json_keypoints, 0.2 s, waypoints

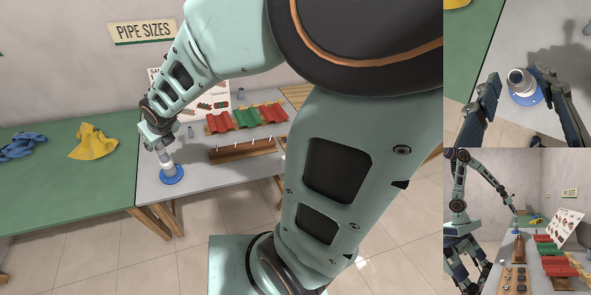R 396 352 228, 38 36 -85, 69 -72 0, 50. Base. Camera -4 133 690, 63 -1 -78, -2 -100 0
{"arm": {"points": [350.0, 308.7, 330.2, 371.5, 377.3, 227.9, 419.9, 326.7, 228.2]}, "base": [0.0, 0.0, 0.000]}

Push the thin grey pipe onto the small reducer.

{"arm": {"points": [345.6, 302.9, 343.1, 367.3, 372.0, 241.2, 415.7, 321.4, 241.3]}}
